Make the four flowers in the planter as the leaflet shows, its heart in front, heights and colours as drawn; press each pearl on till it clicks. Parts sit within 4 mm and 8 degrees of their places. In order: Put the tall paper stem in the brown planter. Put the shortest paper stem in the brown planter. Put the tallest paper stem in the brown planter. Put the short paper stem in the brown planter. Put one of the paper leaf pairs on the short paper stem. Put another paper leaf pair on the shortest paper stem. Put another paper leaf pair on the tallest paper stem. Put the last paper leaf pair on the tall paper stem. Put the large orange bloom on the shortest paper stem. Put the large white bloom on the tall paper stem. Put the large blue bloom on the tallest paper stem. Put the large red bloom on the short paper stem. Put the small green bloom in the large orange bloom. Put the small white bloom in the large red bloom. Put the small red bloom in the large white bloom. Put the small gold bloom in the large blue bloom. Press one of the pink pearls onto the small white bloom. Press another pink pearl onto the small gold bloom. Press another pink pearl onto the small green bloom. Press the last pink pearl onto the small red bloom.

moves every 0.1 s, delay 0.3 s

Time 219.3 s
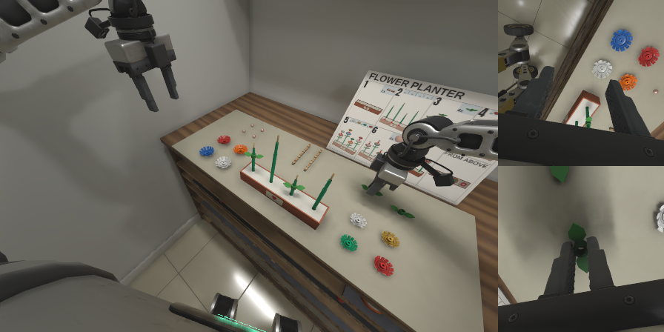C547 R588605323500600501436501423015e610520261 L444549349500600500543500590059e393516303

R456468504500493500500e481480514
R457468504500493500500
R457468504499493501500
R457468504499493501500
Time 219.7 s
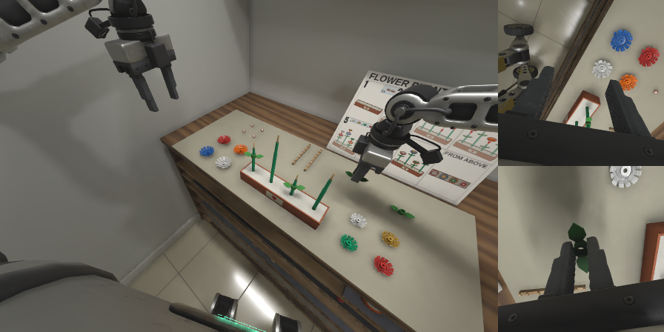C547 R569591325500600501444501417015e604512267 L444549349500600500543500590059e393516303

R457468504500493500500
R457468504501493500500
R456468504500493500500
R457468504500493500500
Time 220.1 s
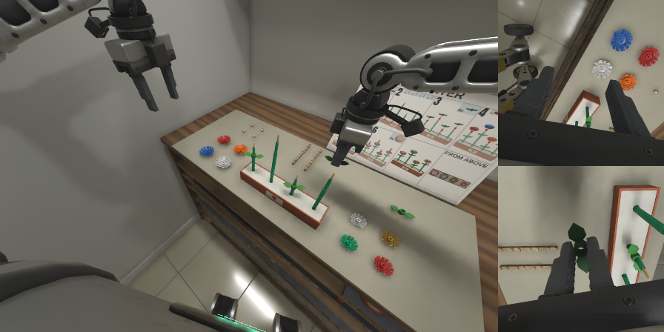C547 R550576327500600500454500411015e595504273 L444549349500600500543500590059e393516303

R457468504500493500500
R458469504500493500500
R460473503500494500500
R471488503500496501500
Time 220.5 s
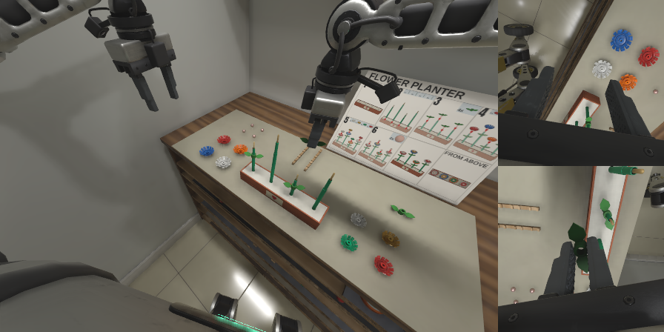C547 R531562329500600500463500407015e582498279 L444549349500600500543500590059e393516303

R483503502500497501500
R493511501
R498511500
R500508500
